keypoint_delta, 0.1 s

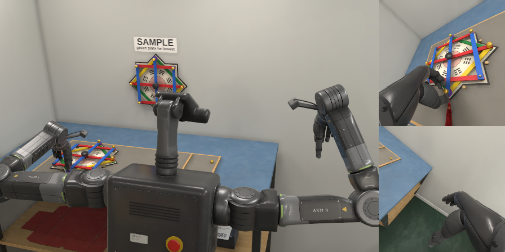R 397 575 1158, 0 100 0, 28 0 96, 96, tips 15 -12 123, 21 106 124, 4 106 125, -13 107 122, -28 104 102. L -526 798 1487, 0 100 0, 23 0 -97, 21, tips 15 -28 125, 24 -64 125, 6 -65 126, -10 -40 65, -21 -39 59. Base. Camera 853, -1 39 92, 100 3 0

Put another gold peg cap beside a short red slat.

R500500500 L515485502502500494500500503t500501500i500498500m500499500r500500501l500500501 B500500500
